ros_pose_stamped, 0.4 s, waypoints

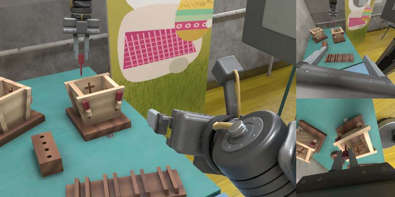R 490 -513 226, 14 15 -98, -97 20 -11, 18. L 480 129 340, -19 -91 -38, -92 30 -25, 110. Base. Camera 718 486 617, -37 -79 -48, -90 43 0
right_pose: {position: {x: 0.4900, y: -0.5130, z: 0.2256}, orientation: {x: -0.633, y: 0.767, z: 0.014, w: 0.105}}
right_gripper: {position: 0.0180}
left_pose: {position: {x: 0.4799, y: 0.1285, z: 0.3401}, orientation: {x: 0.428, y: -0.711, z: 0.408, w: 0.382}}
left_gripper: {position: 0.1100}
base: {forward: 0.0000, left: 0.0000, turn_left: 0.000}

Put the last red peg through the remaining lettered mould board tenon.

right_pose: {position: {x: 0.4230, y: -0.5635, z: 0.2069}, orientation: {x: -0.723, y: 0.678, z: 0.026, w: 0.133}}
right_gripper: {position: 0.0000}
left_pose: {position: {x: 0.4803, y: 0.1288, z: 0.3399}, orientation: {x: 0.428, y: -0.711, z: 0.408, w: 0.381}}
base: {forward: 0.0001, left: 0.0000, turn_left: 0.000}
